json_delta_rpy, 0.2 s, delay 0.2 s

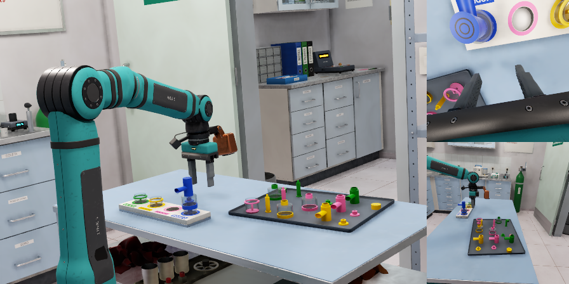R 603 124 99, 0 0 -100, 2 100 0, 59. Camera -708 -1081 530, 74 65 -17, 64 -76 -8

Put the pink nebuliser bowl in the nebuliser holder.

{"arm": {"position": {"x": 16.5, "y": -39.5, "z": -4.2}, "rotation": {"roll": 0.0, "pitch": 0.3, "yaw": -2.7}}}
